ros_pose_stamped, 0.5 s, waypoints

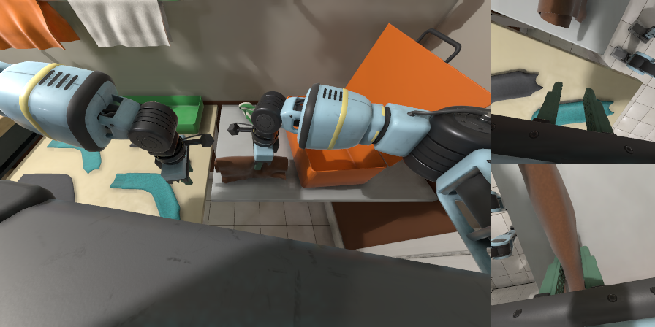R 478 20 852, -1 7 -100, 98 18 0, 22. L 381 216 880, 6 2 -100, -95 -29 -6, 31. Base. Head 9 57. Camera 178 11 1308, 53 9 -84, 16 -99 0
right_pose: {position: {x: 0.4781, y: 0.0197, z: 0.8516}, orientation: {x: -0.639, y: -0.768, z: -0.024, w: 0.027}}
right_gripper: {position: 0.0220}
left_pose: {position: {x: 0.3808, y: 0.2163, z: 0.8799}, orientation: {x: -0.804, y: 0.594, z: -0.018, w: 0.023}}
left_gripper: {position: 0.0310}
base: {forward: 0.0000, left: 0.0000, turn_left: 0.000}
head: {pan: 0.162, tilt: 0.999}

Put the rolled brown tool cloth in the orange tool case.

right_pose: {position: {x: 0.4821, y: 0.0174, z: 0.8712}, orientation: {x: -0.639, y: -0.768, z: -0.026, w: 0.032}}
right_gripper: {position: 0.0177}
left_pose: {position: {x: 0.3807, y: 0.2163, z: 0.8800}, orientation: {x: -0.804, y: 0.594, z: -0.018, w: 0.023}}
head: {pan: 0.161, tilt: 0.999}
